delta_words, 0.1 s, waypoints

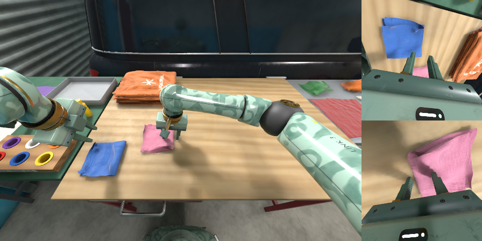R -44 436 293, -11 99 0, -99 -11 0, 48. L -293 318 224, 0 95 31, 9 -31 95, 30. Base. Head 0 49. Camera 1251, 0 75 66, 100 0 0

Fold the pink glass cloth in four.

R left 3 down 4 near 1 tipaway 0 close 9 L away 1 tipaway 0 B500499500 E500499
